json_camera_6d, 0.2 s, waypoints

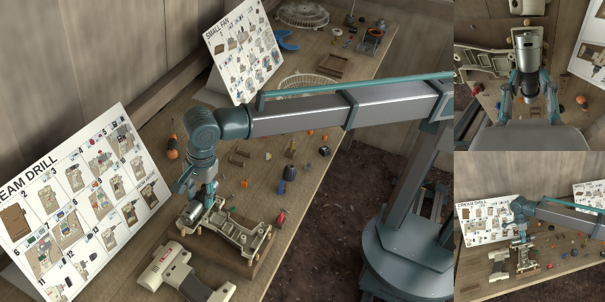R -67 117 1083, -5 74 67, -89 -34 31, 37. Base. Camera 920, 5 -74 -67
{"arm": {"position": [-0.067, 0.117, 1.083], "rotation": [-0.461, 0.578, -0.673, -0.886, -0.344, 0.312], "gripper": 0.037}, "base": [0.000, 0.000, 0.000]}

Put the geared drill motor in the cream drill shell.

{"arm": {"position": [-0.067, 0.123, 1.088], "rotation": [-0.461, 0.578, -0.673, -0.886, -0.344, 0.312], "gripper": 0.000}, "base": [0.000, 0.000, 0.000]}
